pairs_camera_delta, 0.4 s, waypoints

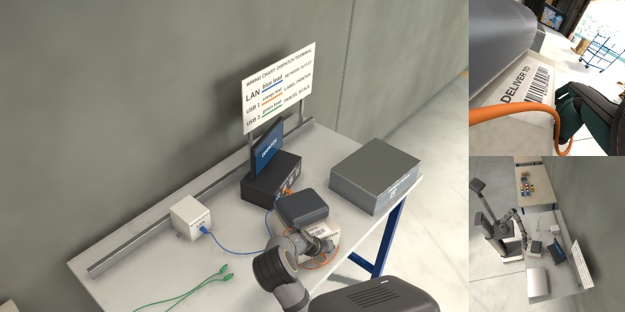R 301 334 1430, -1 52 86, 98 -15 10, 4, tips 6 27 90, 15 51 93, 5 38 52. Base. Camera 1219, -4 -77 -64

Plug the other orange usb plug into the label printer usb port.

position x=+2 y=+4 z=-3 rotation rx=-0.1 ry=-5.1 rz=-4.1 grip=-4 thumb thumb_x=+11 thumb_y=+24 thumb_z=-16 index index_x=+5 index_y=-25 index_z=-21 middle middle_x=+0 middle_y=+0 middle_z=+0 | base forward=+0 left=+0 turn_left=+0.0
